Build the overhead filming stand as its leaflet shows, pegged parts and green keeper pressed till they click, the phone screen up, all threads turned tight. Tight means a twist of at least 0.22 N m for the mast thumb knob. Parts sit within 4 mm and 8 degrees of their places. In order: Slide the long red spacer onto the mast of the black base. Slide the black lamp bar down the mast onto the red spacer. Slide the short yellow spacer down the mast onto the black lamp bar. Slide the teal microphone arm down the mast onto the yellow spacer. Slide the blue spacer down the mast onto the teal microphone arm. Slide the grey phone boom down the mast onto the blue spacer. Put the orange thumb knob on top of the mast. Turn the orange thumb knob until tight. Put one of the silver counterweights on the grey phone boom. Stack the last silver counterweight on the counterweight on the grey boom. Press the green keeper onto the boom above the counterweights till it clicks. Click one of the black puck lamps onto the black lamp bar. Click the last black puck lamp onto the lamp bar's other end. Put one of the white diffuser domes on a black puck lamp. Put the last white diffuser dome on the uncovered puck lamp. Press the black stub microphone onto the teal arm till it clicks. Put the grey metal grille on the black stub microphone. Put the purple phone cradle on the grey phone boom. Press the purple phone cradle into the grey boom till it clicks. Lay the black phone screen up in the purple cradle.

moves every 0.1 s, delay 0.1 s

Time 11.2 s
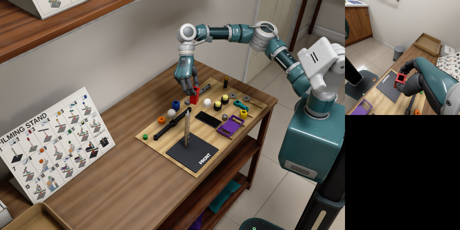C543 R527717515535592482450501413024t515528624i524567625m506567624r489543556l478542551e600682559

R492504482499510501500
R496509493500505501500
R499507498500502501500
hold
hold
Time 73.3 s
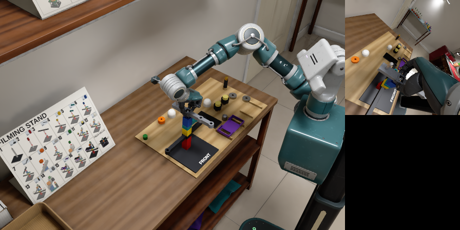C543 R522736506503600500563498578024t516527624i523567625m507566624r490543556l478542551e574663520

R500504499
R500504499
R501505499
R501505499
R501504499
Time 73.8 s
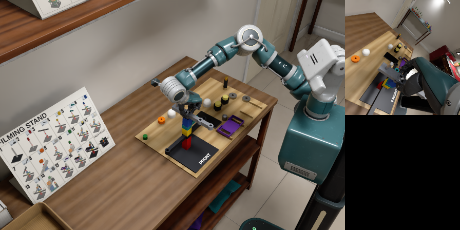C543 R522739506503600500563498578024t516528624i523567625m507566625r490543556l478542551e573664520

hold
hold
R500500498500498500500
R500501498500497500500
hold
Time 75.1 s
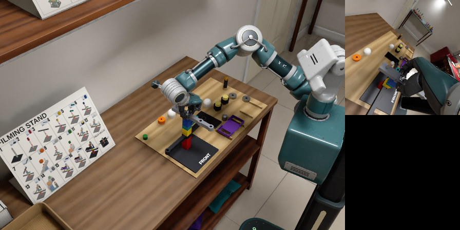C543 R522740506503600500561498579028t516526624i523570625m507569625r490543556l478542551e573664520

Rt499495500i500503500r500498506l500499504
Ri500501500r500499504l501498506
Rr500499507
Rr500499505l500499502
Rl500500502
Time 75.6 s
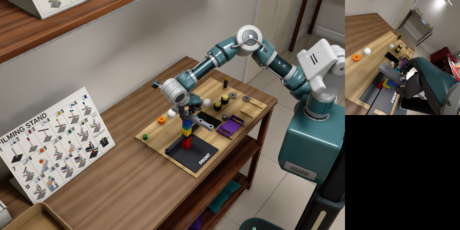C543 R522740506503600500561498579040t515519624i523575625m507575625r490541562l478540557e573664520

hold
Rr500500501
R500497499
R500484500500499500500l501499501
R499470501500496500500t500497500i500503500m499503500e508485496
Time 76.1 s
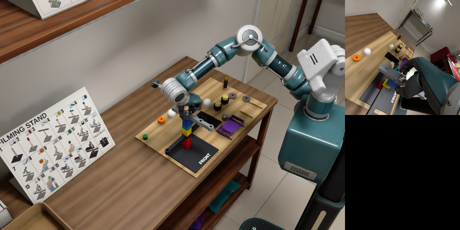C543 R522739506503600500561498579040t515519624i523575625m507575625r490540566l478540559e573664520

R496461506500486500500t500494500i500506500m499506500
R491461512500476500500m500505500
R488475517500470501500
R487491519500467501500
R487498519500466501500e515495518
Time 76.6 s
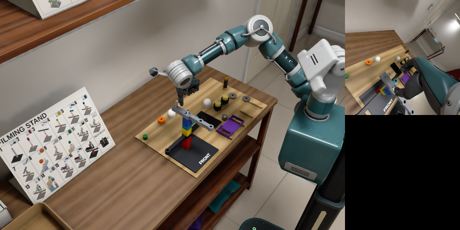C543 R518722512503600500527499596051t515514624i523580625m506580625r490540566l479539560e580656523

R487499518500466501500
R487500518500466501500
R487500518500466501500
R487500519500466501500e519506527
R487501519500466501500e520508527
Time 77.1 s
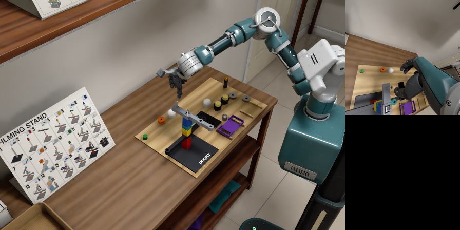C543 R510722523501600502463499593052t515513624i523580625m507580625r490540566l479539560e590655535

R487501518500466500500
R487500518500466500500
R487500519499467501500
R487501519499467501500e514522524
R487503519499466500500e509524520
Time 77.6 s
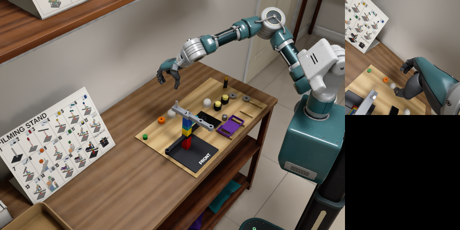C543 R503722533500600502419499558052t515513624i523580625m507580625r490540566l479539560e600663550

R486506519500466500500e504529518
R486520519500466500500e498537517
R488536518499468500500e493542514
R491551513499476500500e492543510
R494560507500484501500e491540506
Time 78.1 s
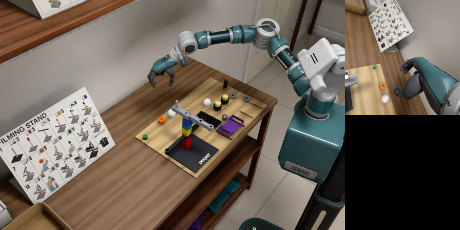C543 R495734545500600500400500495052t515513624i523580625m507580625r490540566l479539560e601680559

R498564503501492501500
R500563500
R501562499
R501558498500500500500e493530498
R501544498e493522497
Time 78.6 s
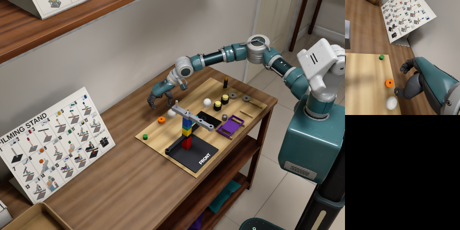C543 R494765547500600501401500485052t515513624i523580625m507580625r490540566l479539560e597699561

R500527498e495514497
R501514499e496509498
R501507499
R500501499
hold
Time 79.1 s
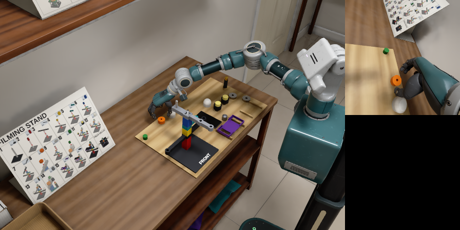C543 R494780547500600501401500484052t515513624i523580625m507580625r490540566l479539560e595706560

hold
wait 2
R501506498
R501513498t500504500i500497500m500497500
R501515498t500509500i500492500m500492500
R500512498501499500500t500513500i500488500m500488500
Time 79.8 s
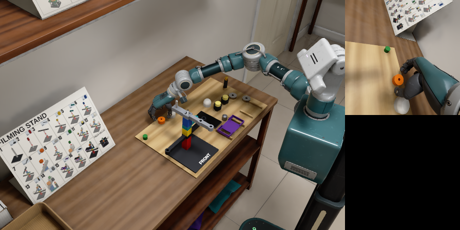C543 R494783547500600501401500484051t515514624i523580625m507580625r490540566l479539560e595707560

R500507498t500511500i500488500m500488500
Rt500502500i500499500m500499500
Rt501510498i500497499m499497498r500500498l500501498
Rt502521494i499493498m499492496r500500497l500500497
Rt502526492i499488497m499488496l501500497
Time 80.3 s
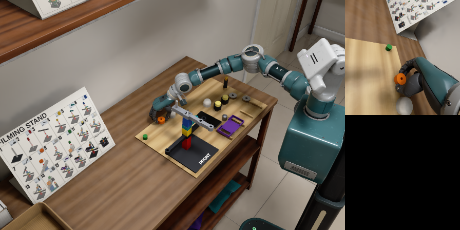C543 R494787547500600501401500484030t515525624i524570625m506570625r490540565l479539559e594710559

Rt502523492m500488496r500500497l501500497
R501499498t502524492i498486496m500485495r500500497
Rt502524492l500500498
R501497499r500500497l500500498
R500485499l500500498
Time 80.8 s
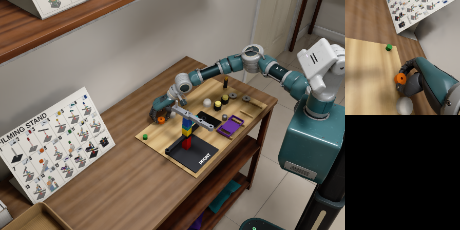C543 R494787547500600501401500484028t516526624i523569625m506569625r490540561l479539555e594710559

R500469498e502483503
R501452498t501525492r500501498l500501498e504474503
R501441498e506473503
R502435496500498500500e509474503
R504435494500495500500r499501498l500501499e506474501
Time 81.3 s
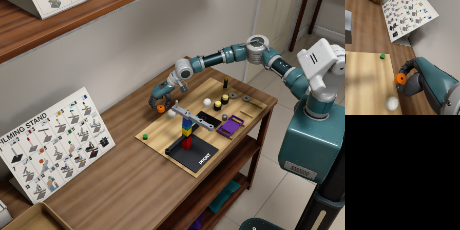C543 R494764547500600501401500483028t515526624i523569625m506569625r491541558l479540552e597699561

R507435489500489500500
R510437484500482500500
R515446478500474499500t502526491i499487497r500502499l500501499
R518456474500468499500
R519467472499466499500e494498496
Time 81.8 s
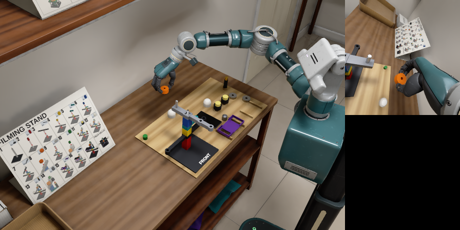C543 R499734540499600501409500458028t515526624i524568625m506569625r490542556l478541551e601689562

R519475471499465500500e490497494
R520480470500465500500
R520481470500465499500
R519481470500465499500
R519481471500466499500
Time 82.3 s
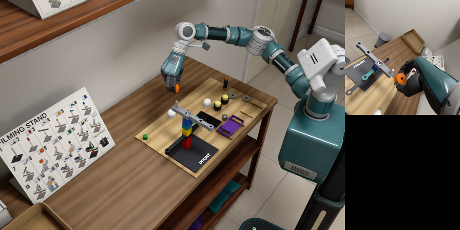C543 R509720525499600501453500412027t514526624i524568625m506569625r490543556l478542550e597687559

R520483471500466499500e483494486
R519487471500466499500e481494484
R518503472500467499500e483504487
R516522475500471499500e486513492
R511531484500482500500t504526491e491517498
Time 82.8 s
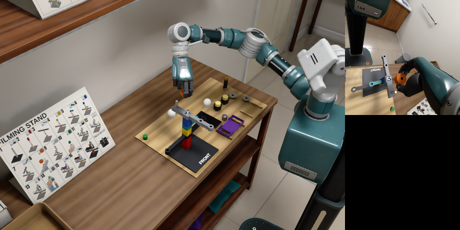C543 R520715509499600500521501402027t514526624i524568625m506569625r490543556l478542550e588686552

R505531493500492500500e498517502
R502522497e500512502
R501511498
R500504498
hold
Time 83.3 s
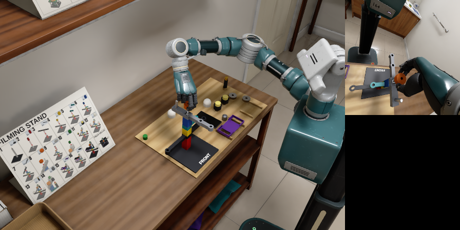C543 R522727506499600500533501405027t515526624i524568625m506569625r490543556l478542550e586692552

hold
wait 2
R501501499500500499500
R501503499501500498500
R500505498
R500505498
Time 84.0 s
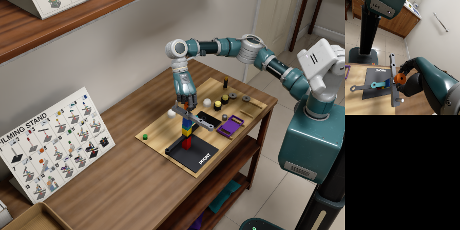C543 R522728507501600501533501405027t515526624i524568625m506569625r490543556l478542550e586693552

R501505498
R501505499i497486496m500487496
R501505499
R500505498
R500505498
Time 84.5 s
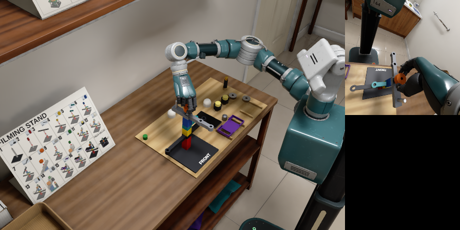C543 R522731507501600501532501405028t515526624i523568625m506569625r490543556l478542550e586694552

R501505498
R501504499
hold
hold
R500501499501521500500t503524493i498488497m500488496e515498512
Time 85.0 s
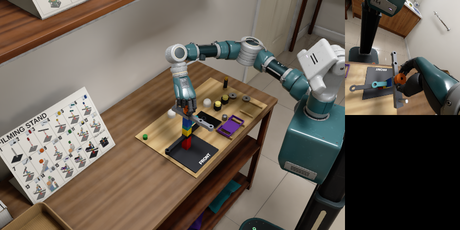C543 R522733506501600501533501405028t515526624i523568625m506569625r490543556l478542550e586696553

R501501499501542500500t502522493
R502501500500550500500t501521494i498489497m500489497e538492525
R501501500500550500500t502520494m500490497
R501500499500550501500t502519494
R501501499500549501500i499490497e531480511
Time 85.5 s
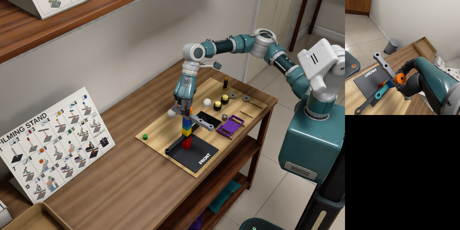C543 R522733506502600501467501406028t515526624i523569625m506570625r490543556l478542550e600692562

R500501498500546501500t502518495e524469503
R500501498500543500500
R501500498500541500500e509468493
R501501498500540500500
R501501498500541500500
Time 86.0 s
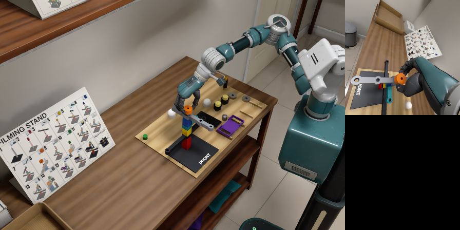C543 R522732506501600499405501468028t515526624i524568625m507569625r490543556l478542550e611677563

R501501498500544500500
R500501498500548500500
R500500498500551500500t503518495i498491498
R500501498500551500500
R500501498500551500500e465485465
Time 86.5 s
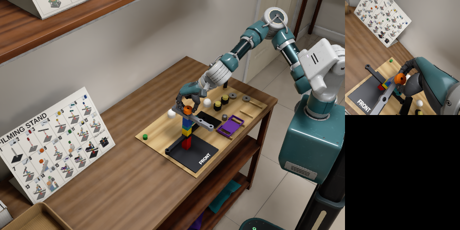C543 R522732506499600498410500544028t515526624i524568625m507569625r490543556l478542550e603664553

R500500498500551499500m500491497
R500501498500551499500
R500501498500550499500e469500467
R500501498500550499500
R500501498500551500500
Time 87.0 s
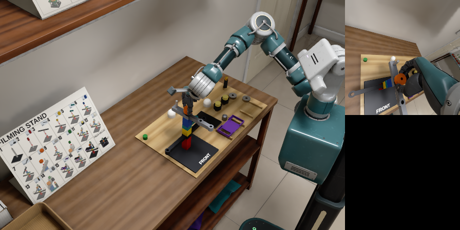C543 R522733506498600499483501598028t515525624i523568625m507569625r490543556l478542550e586660535

R500501498500551500500e477510477
R500501498499550499500t502515496i499493498m500493498e482504474
R500501498499545499500t501506499i500498499m500497499e486503479
R500501498499539500500t500499500i500501500m500501500e490500480
R500501498499533500500i500501500m500501500e494489471
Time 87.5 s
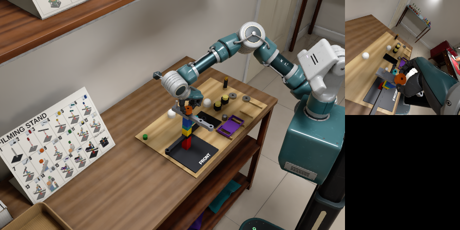C543 R522733506498600501572500569029t514525624i523569625m507570625r490543556l478542550e575662522

R500500497499520500500t501498500i500502500m500502500e497488475
R500499497t501498500i500503500m500502500
R501500498499501500500t501495500i500505500m500504500r500500501l500500501
Rt501493500i500508500m500506500r500498504l500498504
Ri500506500r500499503l501497504
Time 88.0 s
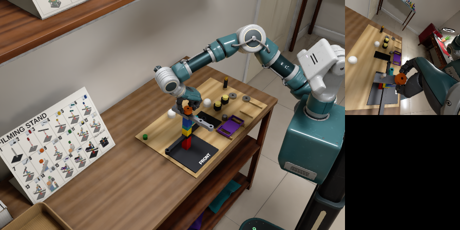C543 R522733506498600501587501549038t515521624i523574625m507574625r490543556l478542551e574659514

Ri500503500r500498506l501499503
R501499499500488500500r500499505l501498503e501503507
R501498499500466500500r500500504l501498503e506504519
R501498499500450500500r500500503
R501497499500446500500r500500502l500500502
